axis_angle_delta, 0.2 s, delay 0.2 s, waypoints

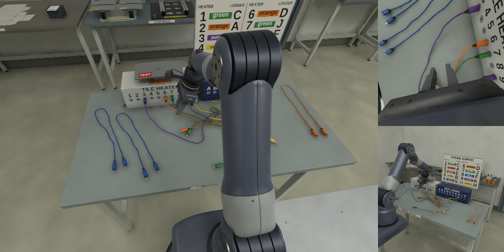R 565 116 97, -3 38 -93, 100 5 -1, 25. Base. Head -9 50. Camera 17 161 648, 63 -11 -77, -15 -99 1

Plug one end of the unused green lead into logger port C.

position: -3.4 -2.5 -1.0; rotation: -0.02 -0.01 1.00 30.4
base: 0.0 0.0 0.0
